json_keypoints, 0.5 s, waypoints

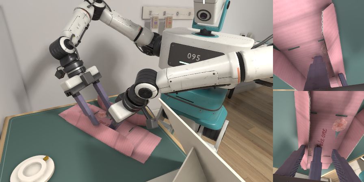R 443 -184 55, -13 52 -84, -99 -7 11, 70. L 436 -140 18, -4 -50 -86, 99 -10 1, 0. Base. Camera 779 184 433, -72 -49 -49, -59 80 6
{"right": {"points": [459.0, -246.4, 155.9, 487.5, -180.5, 49.7, 398.3, -187.1, 59.8]}, "left": {"points": [441.2, -80.3, 121.7, 445.8, -141.4, 18.0, 425.9, -139.4, 17.9]}, "base": [0.0, 0.0, 0.000]}

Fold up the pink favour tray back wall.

{"right": {"points": [450.7, -247.8, 147.8, 478.8, -181.9, 41.6, 389.9, -188.6, 51.9]}, "left": {"points": [441.0, -81.5, 113.3, 445.1, -141.9, 9.2, 425.2, -139.8, 9.1]}}
